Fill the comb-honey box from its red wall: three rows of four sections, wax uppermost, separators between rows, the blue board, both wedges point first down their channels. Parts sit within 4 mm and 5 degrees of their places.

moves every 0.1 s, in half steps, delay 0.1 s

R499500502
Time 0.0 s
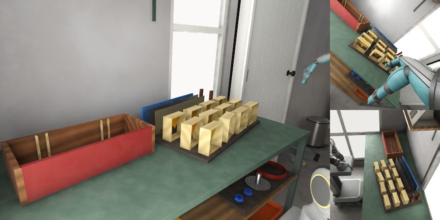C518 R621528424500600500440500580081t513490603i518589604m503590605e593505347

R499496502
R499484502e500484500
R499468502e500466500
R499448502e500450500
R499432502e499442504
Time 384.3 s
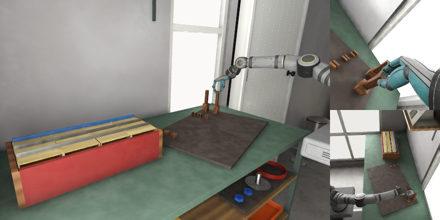C518 R576569572494600504420493559010t513528604i520550605m505551605e660522504

R503398499506500506500
R501392498504500508500
R498390492504504505500
R493394486502508504500
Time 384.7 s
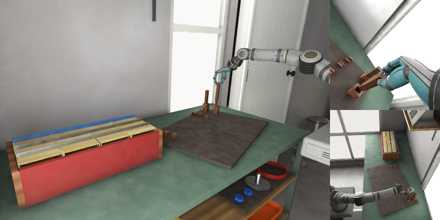C518 R576553572491599506420489559010t513528604i520550605m505551605e660516501

R486408471502516501500
R476426460498524499500
R468450447494530494500
R464470439491536492500
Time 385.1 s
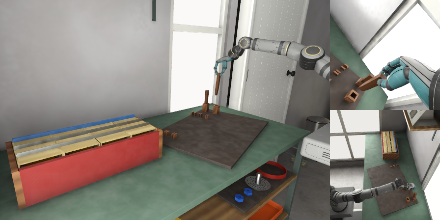C518 R575541568491599508424488564010t513528604i520550605m505551605e657512498

R466484443491534492500
R472492452493528493500
R484496470494518494500
R491496484497510498500
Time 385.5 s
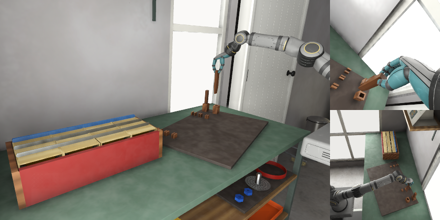C518 R570537560496600505436494576010t513528604i520550605m505551605e651509493

R499498494
hold
hold
hold
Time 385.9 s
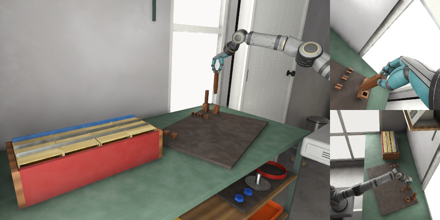C518 R569537558497600503439496579010t513528604i520550605m505551605e649509491

hold
B500503500
B500507500
B500514500
B500519500
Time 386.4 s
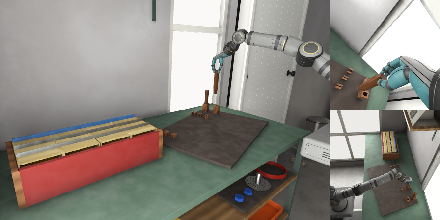C518 R567537557497600503439496579010t513528604i520550605m505551605e647508490

B500525500
B500531500
B500536500
B500541500
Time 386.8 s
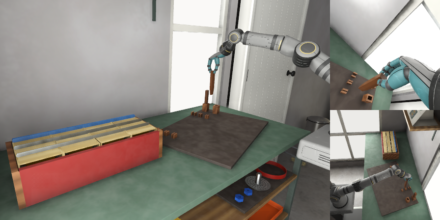C518 R561537551497600503439496579010t513528604i520550605m505551605e641509485

B500546501
B500551501
B500555500
B500559500
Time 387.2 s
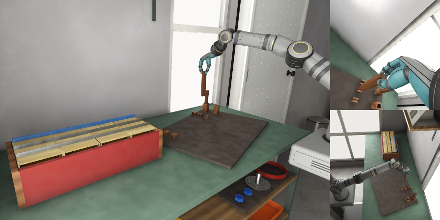C518 R546537540497600503439496579010t513528604i520550605m505551605e627509473

B500563500
B500566501
B500569500
B500572500
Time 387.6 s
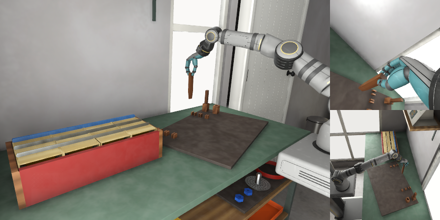C518 R523537522497600503439496579010t513528604i520550605m505551605e601509453

B500575500
B500577501
Rt500509497 B500578501
B500579501
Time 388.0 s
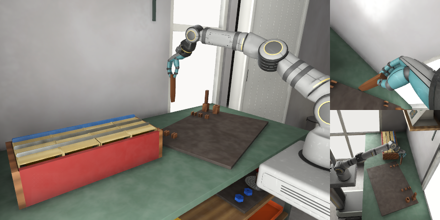C518 R502537505497600503439496579010t513528604i520550605m505551605e583509439

B500579500
B500579500
B500579500
B500579501
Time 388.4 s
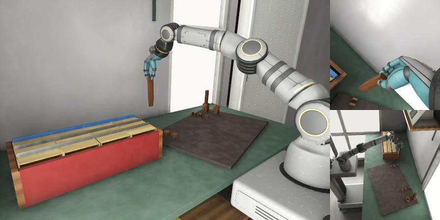C518 R476537485497600503439496579010t512528604i520550605m505551605e558509419

B500578501
B500576500
B500574500
B500572500
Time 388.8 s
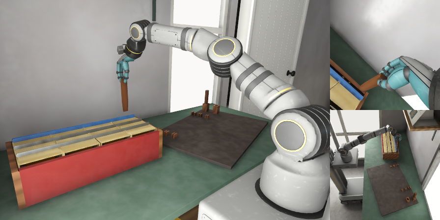C518 R451537465497600503438496579010t512528604i520550605m505551605e533509399

B500569501
B500566501
B500562500
B500559500
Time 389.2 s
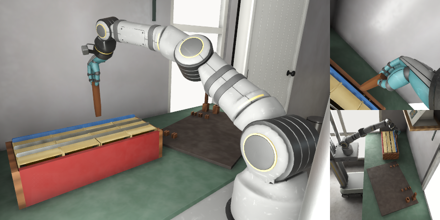C518 R429537447497600503438496579010t512528604i520550605m505551605e510509382

B500555500
B500550501
B500545500
B500540500
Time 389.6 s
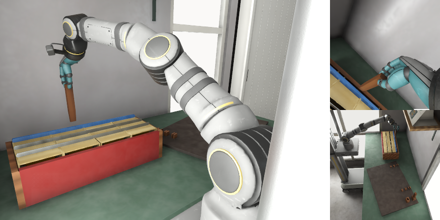C518 R411537433497600503438496579010t512528604i520550605m505551605e492509368

B500535500
Rt502509497 B500530500
B500524500
B500519500
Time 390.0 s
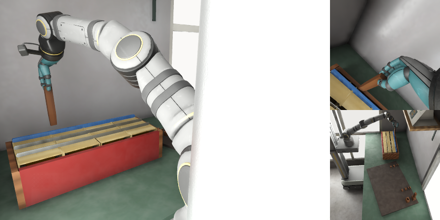C518 R399537424497600503438496579010t512528604i520550605m505551605e481508358

B500513500
B500507500
hold
hold
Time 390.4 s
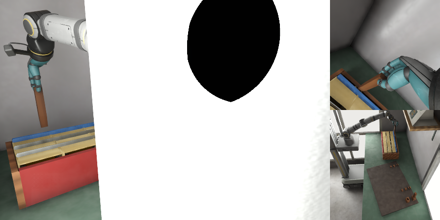C518 R394537420497600503438496579010t512528604i520550605m505551605e476508355

R504508505501504503500
R504520508501508506500
R508528510501508506500
R508532510501508506500
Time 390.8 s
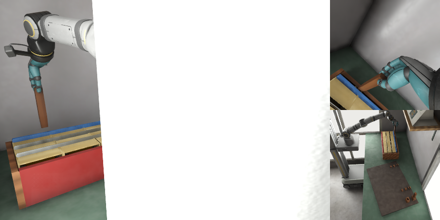C518 R395538421496600504440495580010t513528604i520550605m505551605e478507355

R506532506
R503530502
R502522501
R500514500
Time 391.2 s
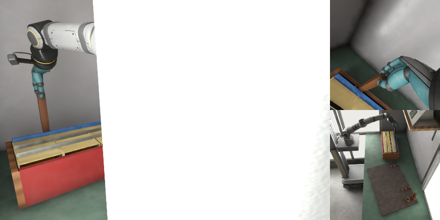C518 R395543422494600504442493581010t513528604i520550605m505551605e480507356

hold
R500504500
hold
hold
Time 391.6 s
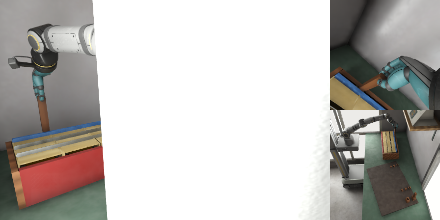C518 R395545422494600504442493581010t513528604i520550605m505551605e480507356

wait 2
R503500499
R502502497
R502506497
R504510498
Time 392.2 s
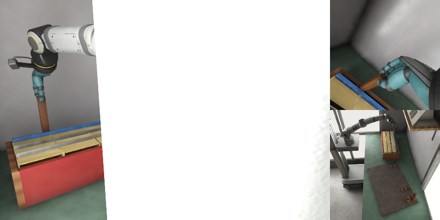C518 R395545422494600504442493581010t513528604i520550605m505551605e480506356

R503514499
R502514501
R502514501
R502516501
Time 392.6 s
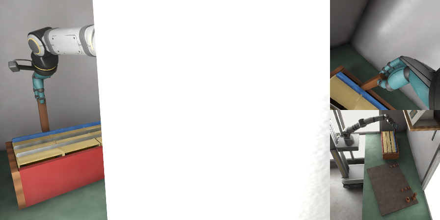C518 R395547421494600504442493581010t513528604i520550605m505551605e481506356

R502516501
R502516501
R500516500
R501516498
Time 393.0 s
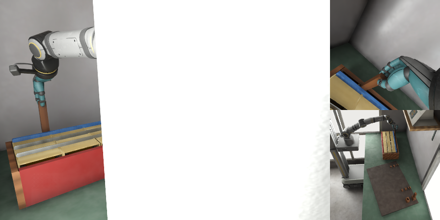C518 R396549421494600504442493581010t513528604i520550605m505551605e481506356

R501516498
R503516499
R503516499
R503514499
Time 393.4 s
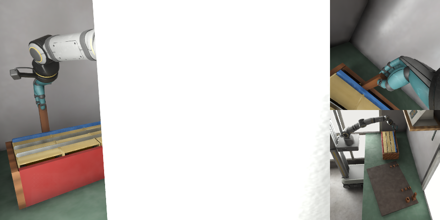C518 R396552421494600504442493581010t513528604i520550605m505551605e481506356

R501510498
hold
hold
hold
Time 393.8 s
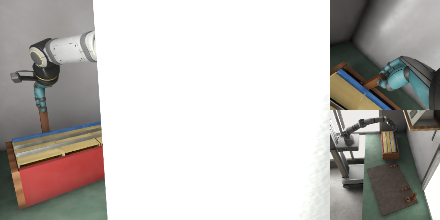C518 R396554421494600504442493581010t513528604i520550605m505551605e482506356

hold
R503512499500498500500t501515495i499492497m499493497
R503526499t502520493i499489496m499490496
R503542499498498496500
R500550500494500494500t502520492
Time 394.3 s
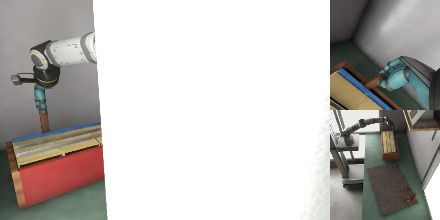C518 R396556421494600504442493581009t512529604i520550605m505550605e482506357

R500556500492500490500
R500558500491500489500
R502556501490500490500
R502550501491500492500
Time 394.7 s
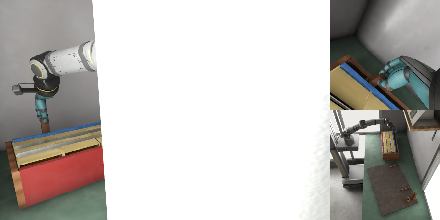C518 R396564421499600500442499581009t512529604i521549605m505550605e480509358

R500540500
R500532500
hold
hold
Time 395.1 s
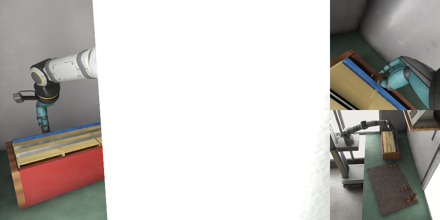C518 R396570421502600497442503581009t512528604i521549605m505550605e478513359

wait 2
Rt502516494i498492497m500494497
R502500501t501505498i499497499m500498499
R502498501t500499500i500501500m500501500
R502496501t500499500i500502500
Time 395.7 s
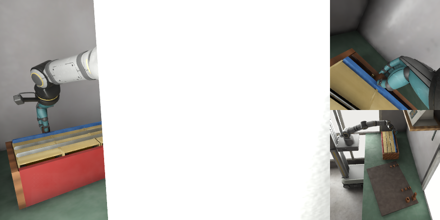C518 R396571421502600497442503581010t513527604i521549605m505550604e478514359

R502492501t500499500i500502500m500502500
R502488501t500498500i500502500m500503500
R502480501t500494500i500505500m500506500
R500472500t500492500i500508500m500508500
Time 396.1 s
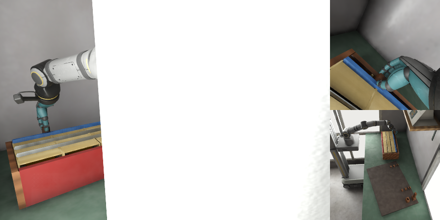C518 R396570421502600497442503581015t512525604i521552605m505553605e478514359

R500470500t500494500
R501474498m500503501
R501482498i499502501
hold
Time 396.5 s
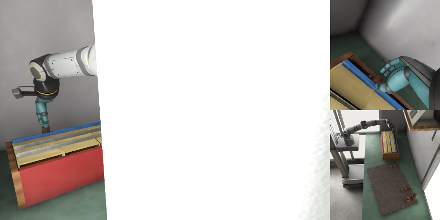C518 R396566421502600497442503581029t512518604i521559605m505560605e478513359

R502494501
hold
hold
Rm500501500
R502498501
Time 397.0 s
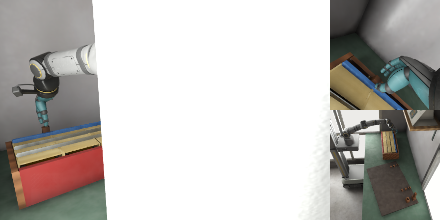C518 R396565421502600497442503581030t512518604i520560606m505560606e478512358

R499488504502498501500
R498480511504496505500
R493480522509490511500
R489486534516486516500e519506515
R485494548523480523500
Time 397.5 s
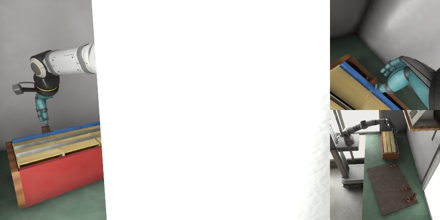C518 R395563422500600499440501580030t512518604i520560606m505561606e478512358

R480498554525476527500
R478500560529474529500
R477500562530472530500
R477500562530474530500
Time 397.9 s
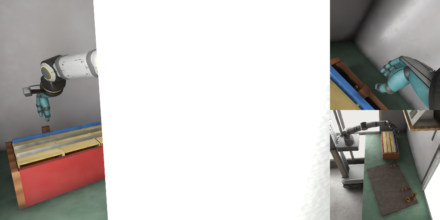C518 R392563430488599510432484572030t512518604i520560606m505561606e481515362

R480500561530474530500
R481500553525478527500
R489500545520484521500
R494500530513490513500
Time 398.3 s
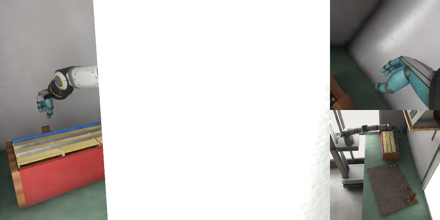C518 R388563440469592522427462557030t512518604i520560606m505561606e483524367

hold
hold
R501498503
R500498500502500501500
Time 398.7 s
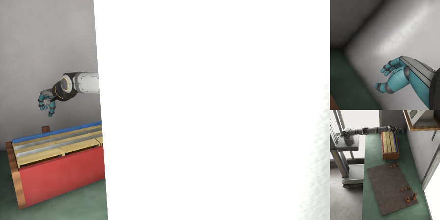C518 R387563443465590525427457553030t512518604i520560606m505561606e483527368

hold
hold
hold
hold
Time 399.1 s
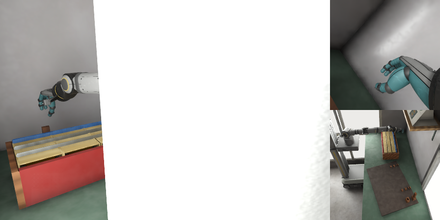C518 R387562443464590526427456553030t512518604i520560606m505561606e483527368

B500498500
B500493500
B500487500
B500481500
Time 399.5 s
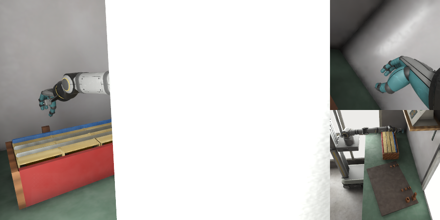C518 R388562443464590526427456553030t512518604i520560606m505561606e484527368

B500475500
B500469500
B500464500
B500460500
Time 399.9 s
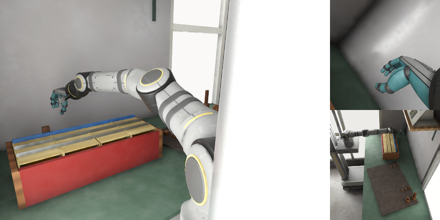C518 R396562450464590526427456553030t512518604i520560606m505561606e492527374

B500455500
B500450500
B500445500
B500441500
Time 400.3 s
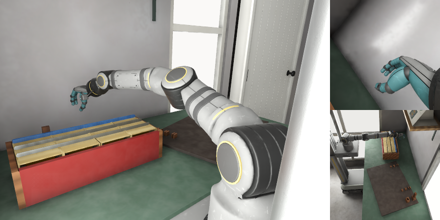C518 R411562462464590526427456553030t512518604i520560606m505561606e506527385

B500438499
B500435499
B500431500
B500428500
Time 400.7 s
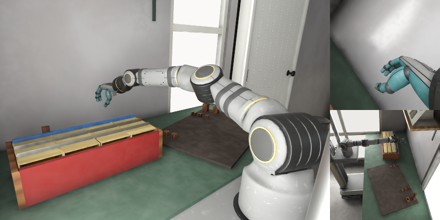C518 R432562478464590526427456553030t512518604i520560606m505561606e525527401

B500426500
B500424500
B500422500
B500421499
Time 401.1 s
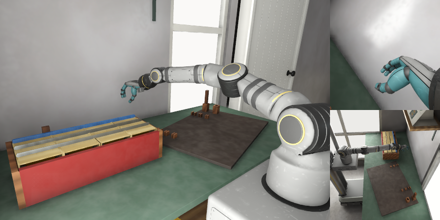C518 R455562497464590526427456553030t512518604i520560606m505561606e549527420

B500421499
B500421500
B500420500
B500420500
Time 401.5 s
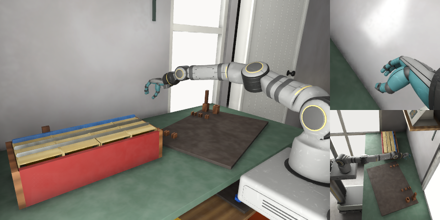C518 R481562517464590526427456553030t512518604i520560606m505561606e574527440

B500422500
B500424500
B500425500
B500427500
